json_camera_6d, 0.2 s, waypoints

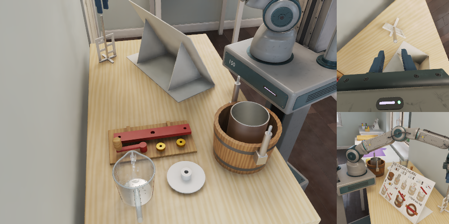R -271 -430 1201, 1 75 66, 34 -62 70, 38. Base. Camera 724, 0 -75 -66
{"arm": {"position": [-0.271, -0.430, 1.201], "rotation": [-0.939, -0.223, 0.261, 0.344, -0.623, 0.703], "gripper": 0.038}, "base": [0.000, 0.000, 0.000]}

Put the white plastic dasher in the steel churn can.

{"arm": {"position": [-0.281, -0.440, 1.210], "rotation": [-0.930, -0.245, 0.274, 0.368, -0.614, 0.698], "gripper": 0.038}, "base": [0.000, 0.000, 0.000]}
